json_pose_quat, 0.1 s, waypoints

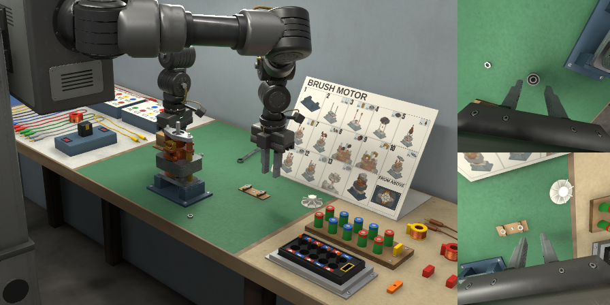R 540 -239 973, 0 0 -100, 15 -99 0, 27. L 462 100 937, 0 1 -100, -96 -28 0, 45. Base. Camera -483 -1360 1678, 57 72 -40, 79 -61 1
{"right": {"position": [0.540, -0.239, 0.973], "rotation": [0.000, -0.997, -0.073, 0.000], "gripper": 0.027}, "left": {"position": [0.462, 0.100, 0.937], "rotation": [0.002, -0.799, 0.601, 0.002], "gripper": 0.045}, "base": [0.000, 0.000, 0.000]}

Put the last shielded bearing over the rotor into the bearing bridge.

{"right": {"position": [0.541, -0.239, 0.973], "rotation": [0.003, -0.997, -0.071, 0.001]}, "left": {"position": [0.462, 0.100, 0.926], "rotation": [0.002, -0.799, 0.601, 0.000]}}
